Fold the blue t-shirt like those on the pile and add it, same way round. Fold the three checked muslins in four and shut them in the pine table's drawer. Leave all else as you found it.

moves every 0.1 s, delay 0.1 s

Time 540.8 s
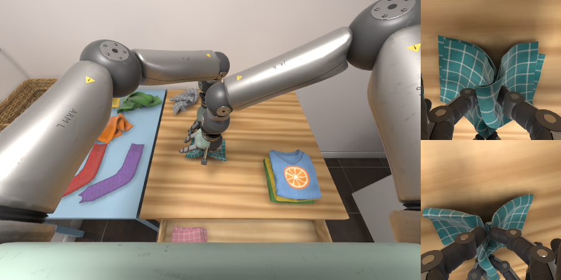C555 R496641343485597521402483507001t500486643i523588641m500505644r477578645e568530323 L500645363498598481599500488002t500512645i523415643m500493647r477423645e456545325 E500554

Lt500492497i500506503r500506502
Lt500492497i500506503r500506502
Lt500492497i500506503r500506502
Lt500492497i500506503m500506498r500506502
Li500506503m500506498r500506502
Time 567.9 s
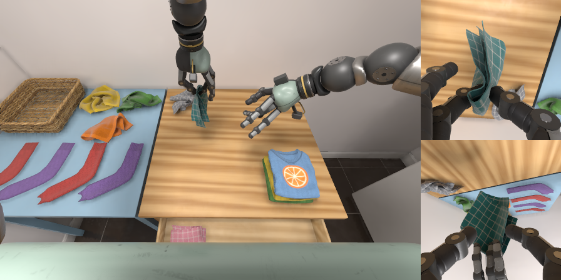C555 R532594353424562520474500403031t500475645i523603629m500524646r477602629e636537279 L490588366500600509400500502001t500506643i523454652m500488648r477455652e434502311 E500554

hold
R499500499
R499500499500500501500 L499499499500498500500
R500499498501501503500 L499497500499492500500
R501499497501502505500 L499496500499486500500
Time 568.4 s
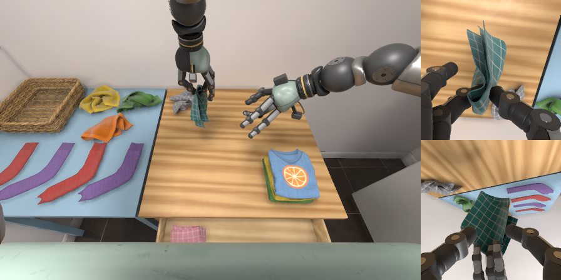C555 R532594353424561520475500403031t500475645i523603629m500524646r477602629e636538279 L490588366500600509400500501001t500506643i523454652m500488648r477455652e434502311 E500554

R502499497502503505500 L500495500499483500500e510498499
R501499497502503505500 L499495500499483500500m500506498e511495497
R501499497502502506500 L499495501499483500500e509498500
R501500497502502506500 L499496501499483499500e507501502
R500500497502502506500 L499496501499483499500e508499500
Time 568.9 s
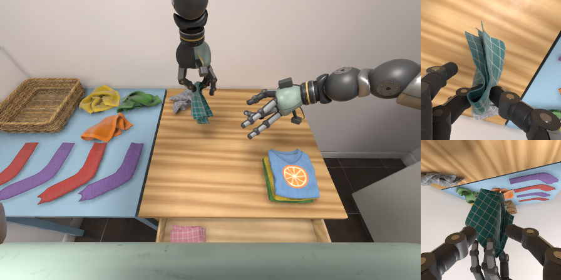C555 R533594352419553525470500405031t500475645i523603629m500524646r477602629e639542274 L490586367498600506404500471001t500506643i523454652m500488648r477455652e437501311 E500554

R500500497502503506500 L498496501499484500500e510498498
R501499497502503505500 L499495501500484500500e509500500
R502500496502502505500 L499495501500483499500e507501501
R501500497502502506500 L499495501499483499500e507499500
R500500497503503507500 L498495501499484499500e508498500
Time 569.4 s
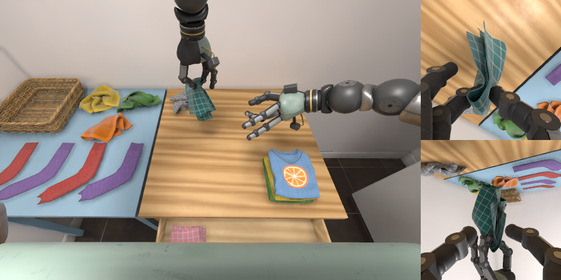C555 R534594351415543531466500406031t500475645i523603629m500524646r477602629e641546269 L490584368498600504418500442001t500506643i523454652m500488648r477455652e440500310 E500554

R501500497503503506500 L499495501499484499500e506501501
R501500497503503506500 L499495500499483499500e505503502
R501499497503503507500 L498495501499483499500e506500500
R501499496502503507500 L498495501500484499500e506499499
R501499496503502506500 L499495501500484499500e505501500
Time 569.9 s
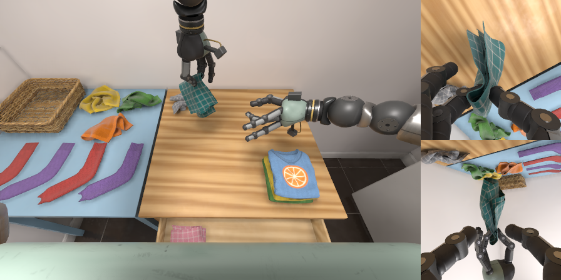C555 R535594350412530538461500408031t500475645i523603629m500524646r477602629e643550264 L490582369499600501441500419001t500506643i523454652m500488648r477455652e442499310 E500554

R501500497503502505500 L499495501499486499500
L499497500499492499500
hold
hold
hold
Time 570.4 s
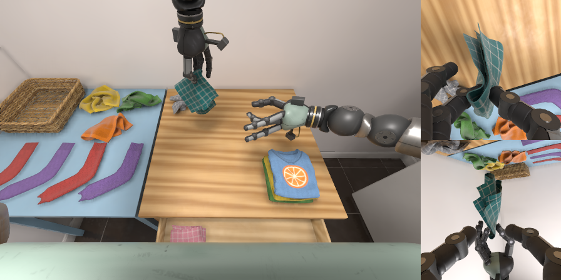C555 R535594350412523541458500409031t500475645i523603629m500524646r477602629e644551262 L490580370500600500458500409001t500506643i523454652m500488648r477455652e443499310 E500554

hold
hold
hold
hold
hold
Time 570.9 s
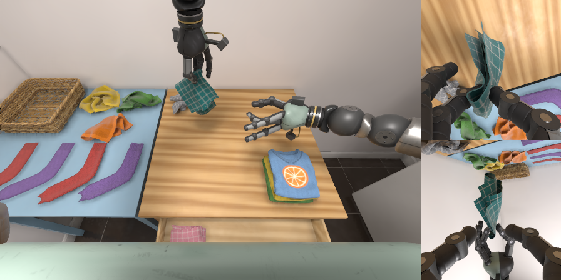C555 R535594350412523541458500409031t500475645i523603629m500524646r477602629e644551262 L490580370500600500457500409001t500506643i523454652m500488648r477455652e443499310 E500554

hold
hold
hold
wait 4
R491498505500495501500t500502500m500499500
R484498512500489502500t500504500m500496500
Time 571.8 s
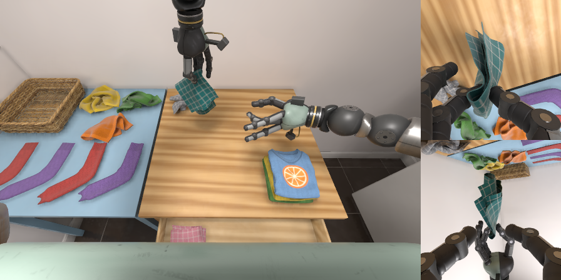C555 R535594350411523540459500409031t500475645i523603629m500524646r477602629e644551262 L490580370500600500457500410001t500506643i523454652m500488648r477455652e443499310 E500554

R480499516501487502500t500504500m500495500
R480499516501488502500t500502500m500498500
R481497515501488503500t500505498i500498502m500493498r500498502
R482497514500488503500t500501500i500499500m500499500r500501500e479498537
R481498513500487502500t500504499i500499501m500495499r500499501e477499537
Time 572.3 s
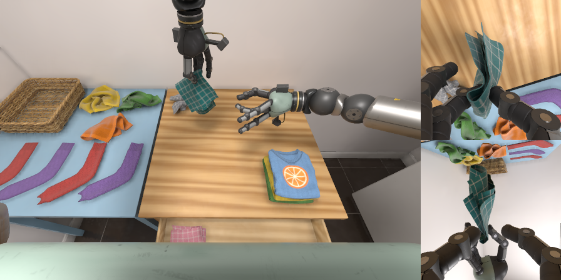C555 R526593357404518520479500402023t500479645i523603629m500519646r477602629e637551280 L490580370500600500457500410001t500506643i523454652m500488648r477455652e443499310 E500554

R480498513501487502500t500499501i500501499m500502501r500501499
R480499513501488503500i500503497
R481498511500489503500m500502501
R488498505500493501500
R496499500i500503497
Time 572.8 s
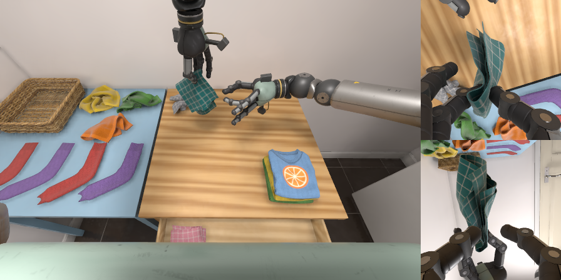C555 R515592365401513495505500400022t500480645i523600631m500519647r477603629e624553297 L490580370500600500457500410001t500506643i523454652m500488648r477455652e443499309 E500554

hold
hold
hold
hold
hold
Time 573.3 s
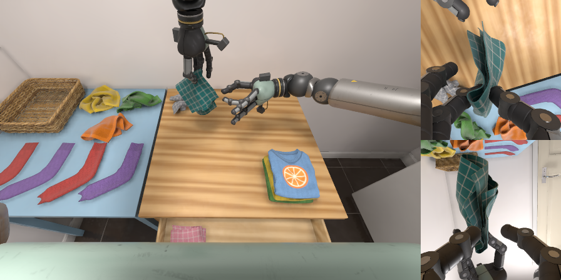C555 R515592365401514495505500400022t500479645i523600631m500519647r477603629e623553299 L490580370500600500457500410001t500506643i523454652m500488648r477455652e443499310 E500554

hold
hold
hold
hold
hold
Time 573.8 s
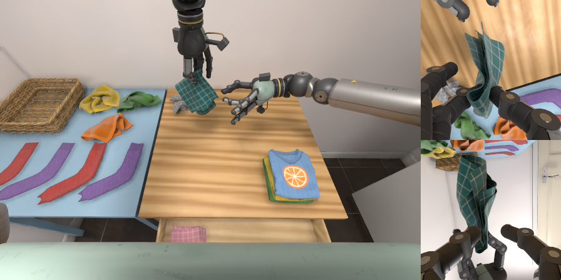C555 R515592365401514495505500400022t500479645i523600631m500519647r477603629e623553299 L490580370500600500457500410001t500506643i523454652m500488648r477455652e443499310 E500554

hold
hold
hold
hold
hold
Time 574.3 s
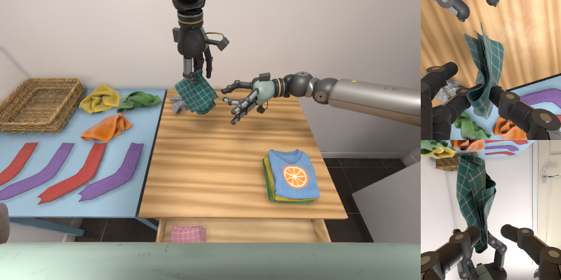C555 R515592365401514495505500400022t500479645i523600631m500519647r477603629e623553299 L490580370500600500457500410001t500506643i523454652m500488648r477455652e443499310 E500554

hold
hold
hold
hold
hold
hold
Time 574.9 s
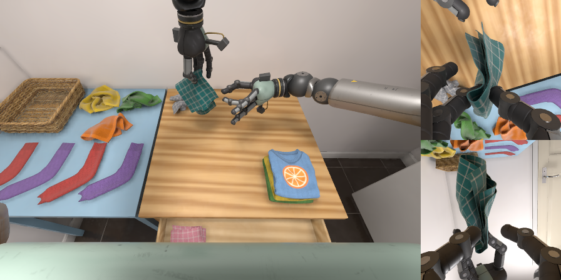C555 R515592365401514495505500400022t500479645i523600631m500519647r477603629e623553299 L490580370500600500457500410001t500506643i523454652m500488648r477455652e443499310 E500554

R494500499
R490500498
R488500498
R488501498
R489501498
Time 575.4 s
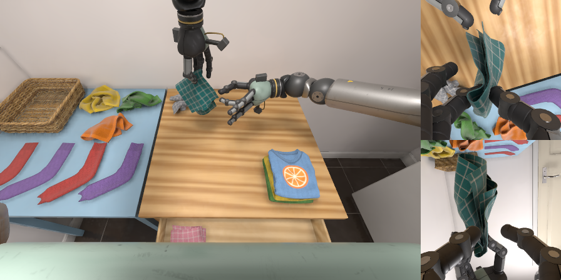C555 R513593365401514495505500400022t500479645i523600631m500519647r477603629e621554300 L490580370500600500457500410001t500506643i523454652m500488648r477455652e443499310 E500554

R489500497
R488500497
R489501498500501500500
R493500499
hold
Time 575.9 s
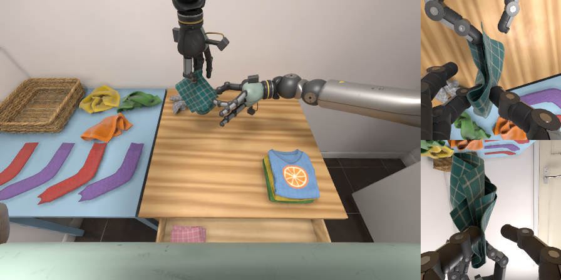C555 R506594364401514495505500400022t500479645i523600631m500519647r477603629e619554302 L490580370500600500457500410001t500506643i523454652m500488648r477455652e443499310 E500554

hold
hold
hold
hold
Rt500503500i500502498m500497500
Rt500505500m500495500
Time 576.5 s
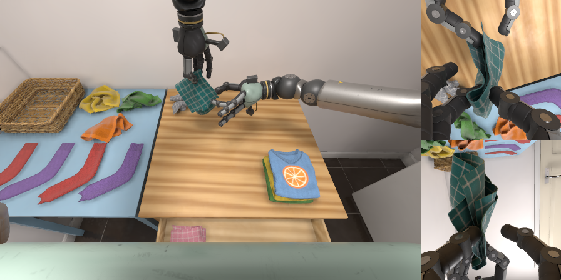C555 R506594364401514496504500400022t500479645i523600631m500519647r477603629e619555302 L490580370500600500457500410001t500506643i523454652m500488648r477455652e443499310 E500554

Rt500505500m500495500
Rt500505500i500503497m500495500
Rt500505500m500495500
Rt500505500m500495500
Rt500505500m500495500
